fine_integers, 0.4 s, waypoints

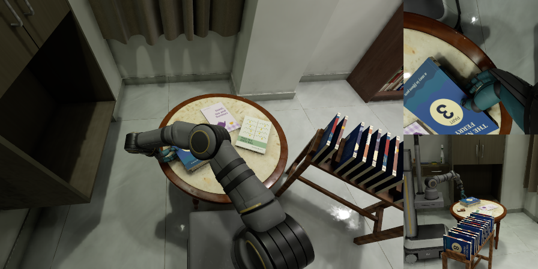R 459 249 510, 48 -80 -37, -19 32 -93, 22, tips 12 23 104, 20 58 105, 5 57 106. Base. Camera 14 156 1232, 60 -3 -80, -5 -100 0
45927,24930,51020,-6368,22955,-15503,2168,1177,2322,10390,1965,5759,10520,535,5740,10566,0,0,0

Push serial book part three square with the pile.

45645,26449,52873,-7617,22079,-14952,2440,1277,2022,10390,1964,5738,10518,531,5753,10518,-8,14,7
